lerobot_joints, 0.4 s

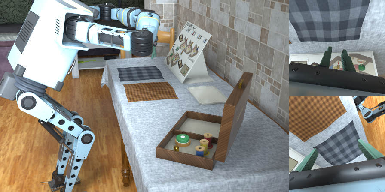R joints 110 56 -70 122 98 -93 12, 425 -215 161, -7 20 -98, -80 58 18, 110. L joints 120 4 -93 75 -100 75 -142, 583 -67 102, 22 -14 -96, 57 82 1, 27. Torso joints 340. Base. Camera -386 -1865 658, 42 83 -37, 89 -45 -1
{"right_j1.pos": 109.5, "right_j2.pos": 56.3, "right_j3.pos": -69.5, "right_j4.pos": 121.5, "right_j5.pos": 98.3, "right_j6.pos": -93.5, "right_j7.pos": 11.8, "right_grip.pos": 100, "left_j1.pos": 120.1, "left_j2.pos": 3.7, "left_j3.pos": -93.1, "left_j4.pos": 74.7, "left_j5.pos": -100.5, "left_j6.pos": 74.6, "left_j7.pos": -142.1, "left_grip.pos": 25, "t1.pos": 340.5, "forward.pos": 0.0, "left.pos": 0.0, "turn_left.pos": 0.0}

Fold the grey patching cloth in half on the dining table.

{"right_j1.pos": 118.8, "right_j2.pos": 49.5, "right_j3.pos": -82.0, "right_j4.pos": 119.7, "right_j5.pos": 94.9, "right_j6.pos": -92.0, "right_j7.pos": 6.2, "right_grip.pos": 100, "left_j1.pos": 120.1, "left_j2.pos": 3.7, "left_j3.pos": -93.1, "left_j4.pos": 74.8, "left_j5.pos": -100.5, "left_j6.pos": 74.5, "left_j7.pos": -142.1, "left_grip.pos": 25, "t1.pos": 340.9, "forward.pos": -0.1, "left.pos": 0.2, "turn_left.pos": 0.0}
